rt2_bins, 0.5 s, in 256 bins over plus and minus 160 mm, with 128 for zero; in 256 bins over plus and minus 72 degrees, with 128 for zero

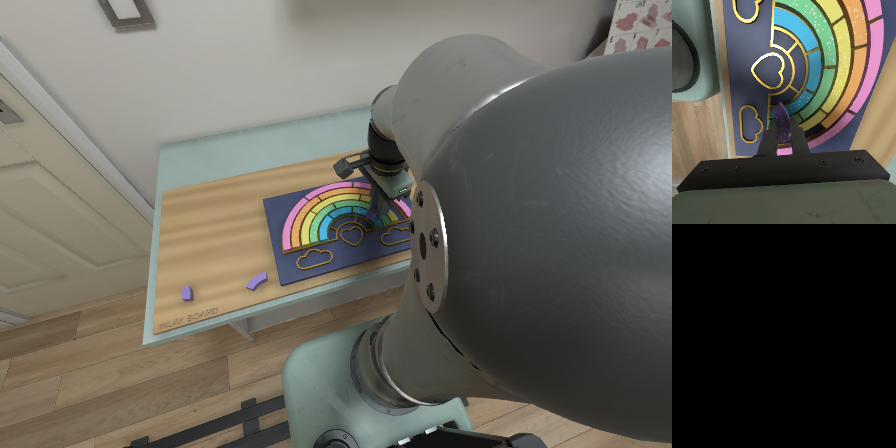R 325 -68 874, 0 -1 -100, 98 19 0, 16. Base. Head -17 55. Camera 1 129 1333, 55 -17 -82, -30 -96 0

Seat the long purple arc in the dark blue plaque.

0 139 179 122 128 128 128 255 128 128 128 128 128
